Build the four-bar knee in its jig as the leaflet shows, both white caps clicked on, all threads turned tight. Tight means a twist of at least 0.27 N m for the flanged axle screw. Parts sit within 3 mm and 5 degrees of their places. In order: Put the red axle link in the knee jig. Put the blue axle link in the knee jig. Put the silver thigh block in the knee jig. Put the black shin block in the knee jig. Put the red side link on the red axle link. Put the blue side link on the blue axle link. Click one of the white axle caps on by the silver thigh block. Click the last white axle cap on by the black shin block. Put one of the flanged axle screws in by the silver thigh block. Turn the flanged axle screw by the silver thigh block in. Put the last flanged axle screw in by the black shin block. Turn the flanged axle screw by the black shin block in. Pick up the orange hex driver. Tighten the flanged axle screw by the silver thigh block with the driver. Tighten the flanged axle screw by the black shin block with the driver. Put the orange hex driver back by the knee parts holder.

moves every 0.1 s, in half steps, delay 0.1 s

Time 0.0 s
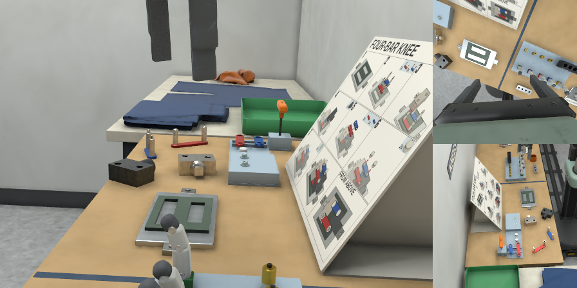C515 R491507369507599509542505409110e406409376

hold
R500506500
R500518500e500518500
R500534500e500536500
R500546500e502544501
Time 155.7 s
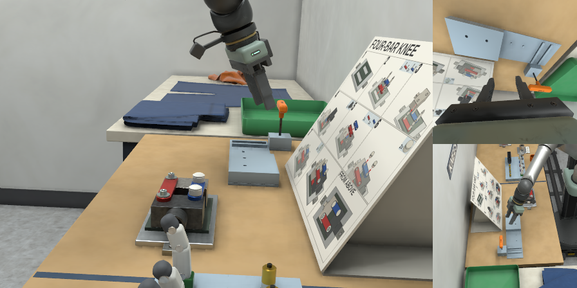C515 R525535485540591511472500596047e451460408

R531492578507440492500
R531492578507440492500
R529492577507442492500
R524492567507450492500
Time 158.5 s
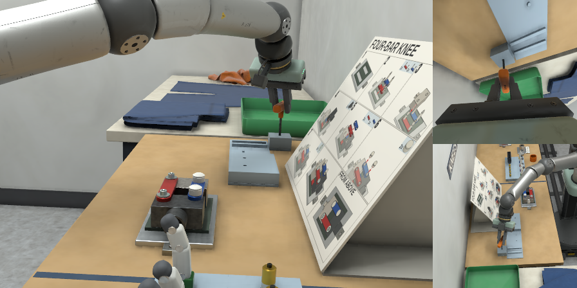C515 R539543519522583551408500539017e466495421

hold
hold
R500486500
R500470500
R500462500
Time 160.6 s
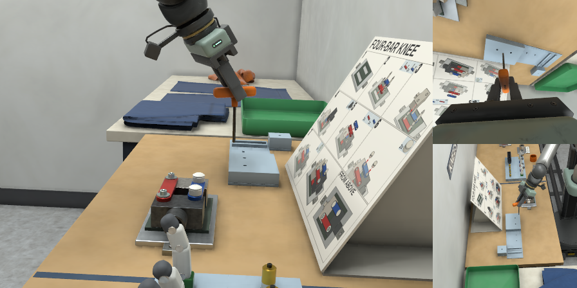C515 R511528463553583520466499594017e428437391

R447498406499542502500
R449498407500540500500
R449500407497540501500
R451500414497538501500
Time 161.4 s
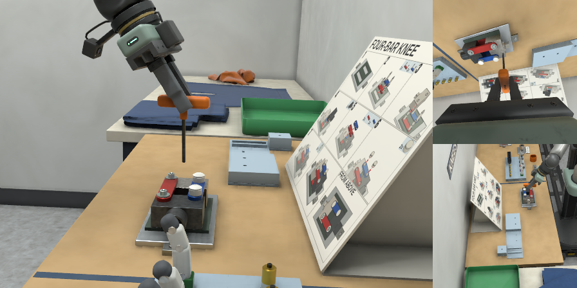C515 R490527423554583487523499597017e401427383

R491500484498508499500
R493500489
R495500492500502500500
R496500494500504500500
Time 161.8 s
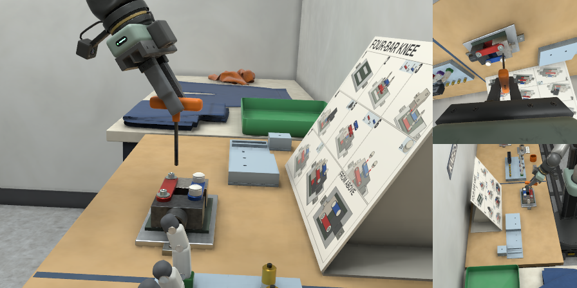C515 R488527420554583484528500596017e399427382

R498500495
R498500495
hold
hold
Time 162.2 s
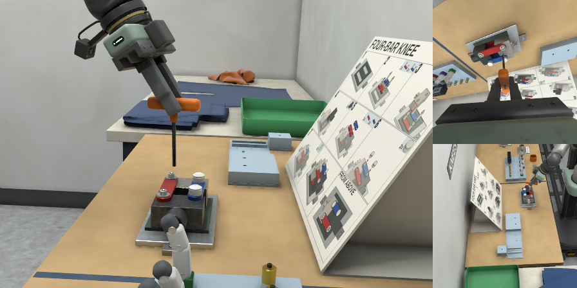C515 R487527419553583483530500595017e398427382

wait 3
R495506502501502498504
R490512505
R492514504
R498512499
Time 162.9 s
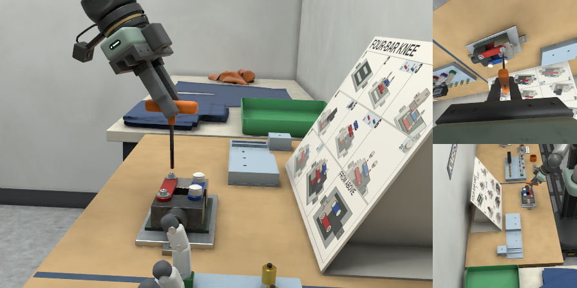C515 R486528419554582483531500595017e398427382

R501510498
R500508500
R500504500500504500500
R500500500500512500500
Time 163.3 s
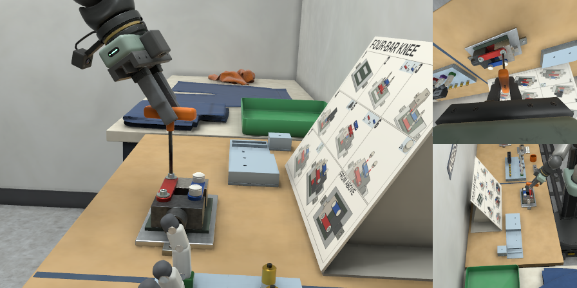C515 R486531419554582483531500595017e399427383

R500500500500520500500
R500500500500524500500
R501500498500526500500
R501500498500526500500
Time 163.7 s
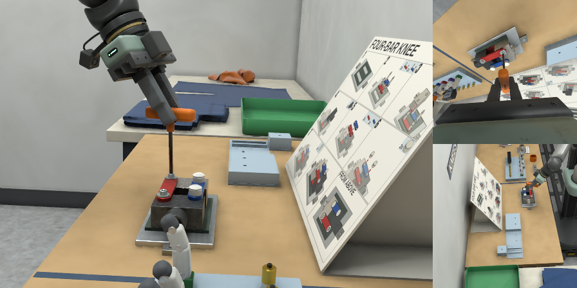C515 R486531419551582475544500590017e402428385

R499500497500528500500e527508508
R499500497501530498500
R499500497501530498500
R500500500500528500500
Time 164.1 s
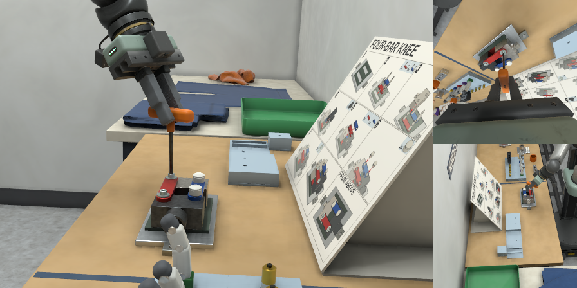C515 R486531418546582466559500581017e408429387

R500500500500530500500
R498500499501530498500
R498500499501528498500
R498500499500524500500
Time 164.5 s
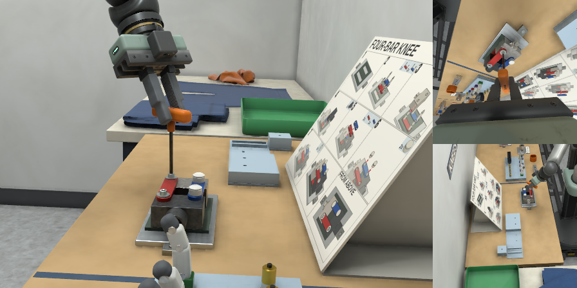C515 R485531418537582457576500565017e412431389

R500500500500518500500
R498500499498514499500
R498500499498512499500
R498500499500510500504
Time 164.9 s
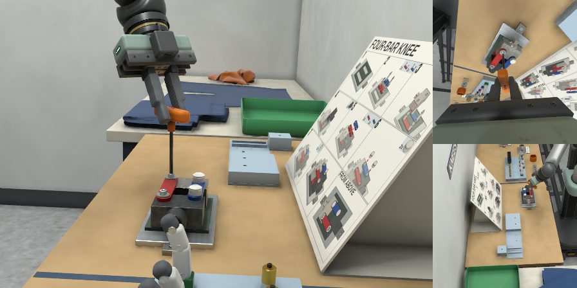C515 R485531418532582453582500557018e415432391

R498500499500510500500
hold
hold
R498500499498508499500
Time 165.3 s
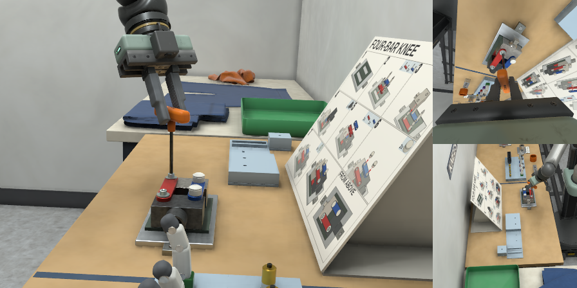C515 R485531418531583453584499554019e415432391

hold
hold
hold
R498500499497502501500
R500500500497496501500
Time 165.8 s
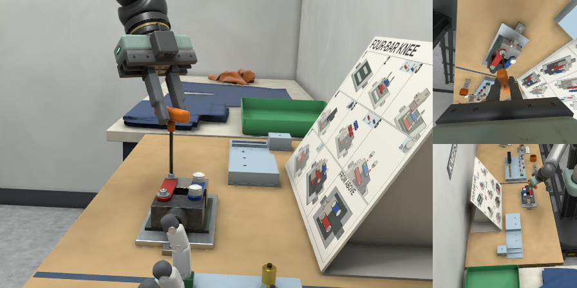C515 R485531418531582453584499554019e415432391

R500500500497488501500
R500500500500482500500
R500500500500480500500
R500500500500482500500
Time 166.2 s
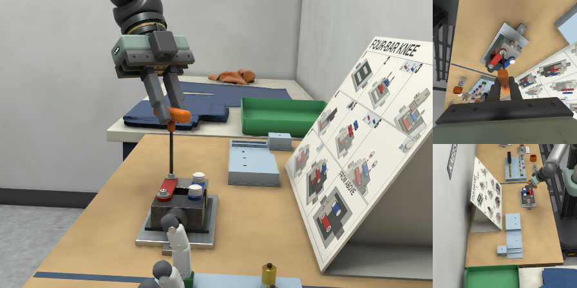C515 R485531418536582456578500562018e413431390

R499500502499484502500
R499500502499488502500
R500500500500492500500
R500498500500494500500
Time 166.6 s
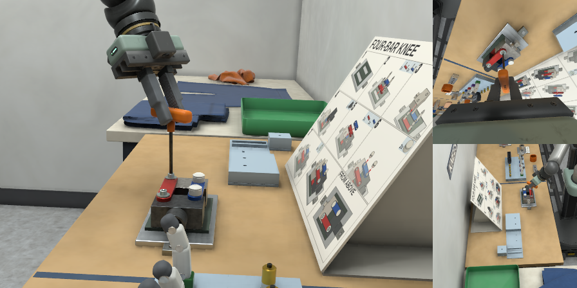C515 R485531418541582460570500571017e410430389

hold
R500500500
hold
R500500500500498500500
R500494500
